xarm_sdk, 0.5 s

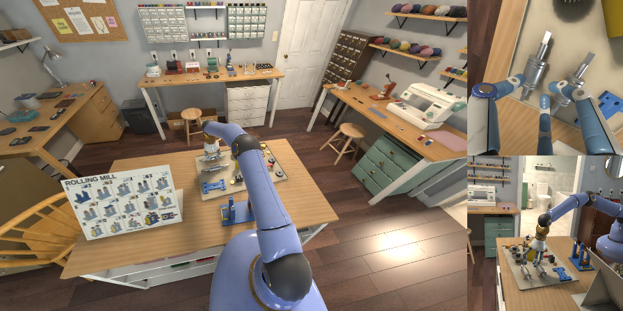R 708 147 84, 17 0 -98, -98 -1 -17, 33, tips 0 -43 147, 13 8 147, -14 7 147. Base. Camera 20 137 784, 69 -12 -72, -17 -98 0
arm.set_servo_cartesian([708.4, 146.7, 84.3, -170.0, 0.1, -89.5])
arm.set_gripper_position(199)
arm.move_thumb(0.0, -43.4, 146.7)
arm.move_index(12.9, 7.5, 146.8)
arm.move_middle(-13.7, 7.4, 146.9)
base.move(0.0, 0.0, 0.0)

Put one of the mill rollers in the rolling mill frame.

arm.set_servo_cartesian([716.8, 150.5, 75.6, -169.3, -0.3, -87.7])
arm.set_gripper_position(208)
arm.move_thumb(0.0, -49.9, 146.7)
arm.move_index(12.4, 7.3, 146.8)
arm.move_middle(-13.5, 7.5, 147.2)
base.move(0.0, 0.1, 0.0)
